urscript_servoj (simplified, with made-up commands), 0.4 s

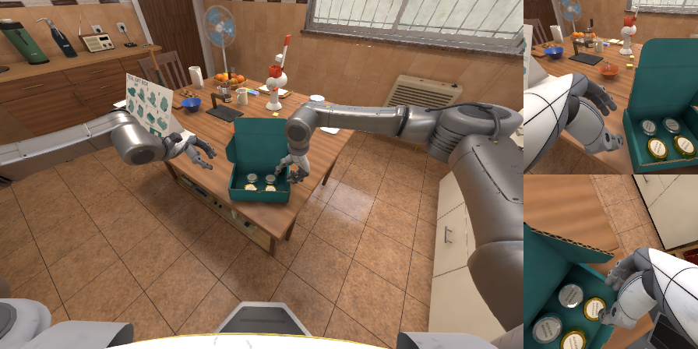R joints 80 46 -79 94 -95 83 -23, 582 -70 104, 7 56 -83, -2 -83 -56, 43, tips 14 21 134, 26 81 136, 7 80 135, -11 43 72. L joints 48 76 -47 116 -116 45 -102, 584 195 175, 8 -57 -82, -99 -14 -1, 43, tips 14 -22 134, 26 -80 136, 7 -80 135, -11 -43 71. Torso joints 651. Base. Head 1 47. Camera 132 4 590, 68 2 -73, 2 -100 0
right: servoj([1.3927, 0.8025, -1.3797, 1.6369, -1.6505, 1.4410, -0.3999])
right: rq_move(150)
right: set_thumb([0.014, 0.021, 0.134])
right: set_index([0.026, 0.081, 0.136])
right: set_middle([0.007, 0.080, 0.135])
right: set_ring([-0.011, 0.043, 0.072])
left: servoj([0.8379, 1.3283, -0.8203, 2.0324, -2.0292, 0.7817, -1.7778])
left: rq_move(150)
left: set_thumb([0.014, -0.022, 0.134])
left: set_index([0.026, -0.080, 0.136])
left: set_middle([0.007, -0.080, 0.135])
left: set_ring([-0.011, -0.043, 0.071])
set_torso([0.651])
set_base([0.000, 0.000, 0.0000])
set_head([0.0244, 0.8179])

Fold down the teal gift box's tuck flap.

right: servoj([1.3708, 0.8066, -1.3800, 1.6385, -1.6591, 1.4143, -0.4056])
right: rq_move(110)
right: set_index([0.028, 0.094, 0.136])
right: set_middle([0.007, 0.098, 0.138])
left: servoj([0.8551, 1.3233, -0.8205, 2.0309, -2.0299, 0.8030, -1.7791])
left: rq_move(153)
left: set_thumb([0.014, -0.023, 0.134])
left: set_index([0.026, -0.079, 0.136])
left: set_middle([0.007, -0.079, 0.135])
set_base([0.000, 0.000, -0.0001])
